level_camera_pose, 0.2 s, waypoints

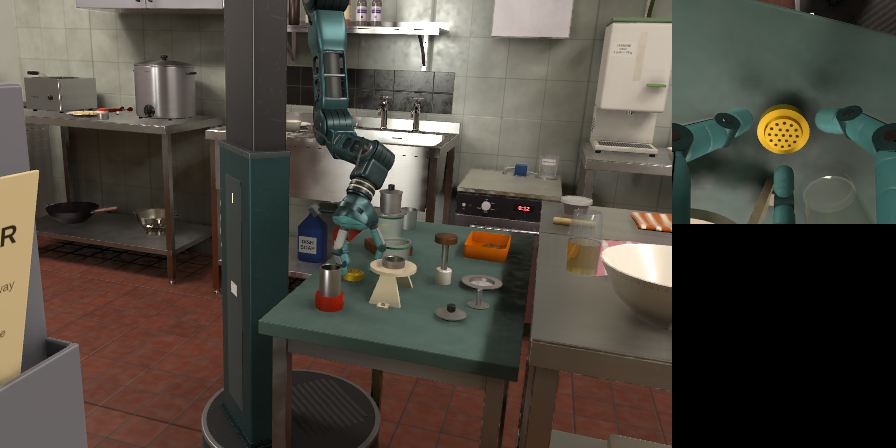R 53 445 1284, 0 100 0, 60 0 80, 59, tips 0 -38 153, 33 19 152, -33 19 153. Base. Camera 1278, 1 26 96, 100 -3 0
R513611571500600500560500580059t500500500i500500500m500500500 B500500500

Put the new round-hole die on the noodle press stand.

R513615571500600500560500580049t500506500i496498500m504497500
